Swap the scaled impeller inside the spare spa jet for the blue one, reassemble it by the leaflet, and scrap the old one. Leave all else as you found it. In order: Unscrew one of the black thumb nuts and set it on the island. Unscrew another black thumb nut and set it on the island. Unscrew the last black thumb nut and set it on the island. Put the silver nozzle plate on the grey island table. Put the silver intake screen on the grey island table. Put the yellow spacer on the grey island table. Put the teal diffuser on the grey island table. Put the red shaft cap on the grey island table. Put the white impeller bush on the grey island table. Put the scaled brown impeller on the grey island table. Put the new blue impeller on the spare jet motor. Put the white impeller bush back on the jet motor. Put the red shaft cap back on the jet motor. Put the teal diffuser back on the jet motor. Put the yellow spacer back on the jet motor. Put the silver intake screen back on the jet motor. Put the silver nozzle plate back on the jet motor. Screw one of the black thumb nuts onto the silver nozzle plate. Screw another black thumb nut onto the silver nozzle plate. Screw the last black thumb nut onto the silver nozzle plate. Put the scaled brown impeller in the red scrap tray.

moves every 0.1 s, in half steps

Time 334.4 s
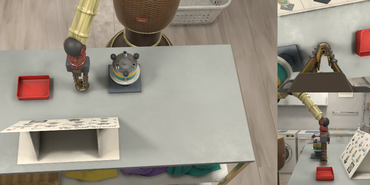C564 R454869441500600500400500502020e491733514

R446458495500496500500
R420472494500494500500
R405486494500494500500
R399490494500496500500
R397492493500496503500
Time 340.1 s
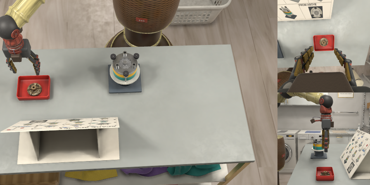C564 R402838436500600500400500491080e468743515

done
